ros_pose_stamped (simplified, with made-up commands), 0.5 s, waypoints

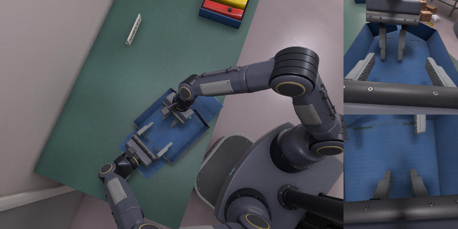R 492 66 17, 5 49 -87, 99 -12 -1, 32. L 479 134 63, -11 -94 -33, -99 12 0, 92. Base. Camera 375 175 972, 13 -14 -98, -77 -64 -1
right_pose: {position: {x: 0.4918, y: 0.0657, z: 0.0173}, orientation: {x: -0.723, y: -0.643, z: -0.186, w: 0.170}}
right_gripper: {position: 0.0317}
left_pose: {position: {x: 0.4786, y: 0.1337, z: 0.0626}, orientation: {x: 0.542, y: -0.611, z: 0.383, w: 0.432}}
left_gripper: {position: 0.0918}
base: {forward: 0.0000, left: 0.0000, turn_left: 0.000}

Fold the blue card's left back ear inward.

right_pose: {position: {x: 0.4920, y: 0.0656, z: 0.0167}, orientation: {x: -0.723, y: -0.643, z: -0.186, w: 0.171}}
right_gripper: {position: 0.0320}
left_pose: {position: {x: 0.4755, y: 0.1056, z: 0.0190}, orientation: {x: 0.584, y: -0.659, z: 0.314, w: 0.356}}
left_gripper: {position: 0.0921}
base: {forward: -0.0001, left: 0.0000, turn_left: 0.000}
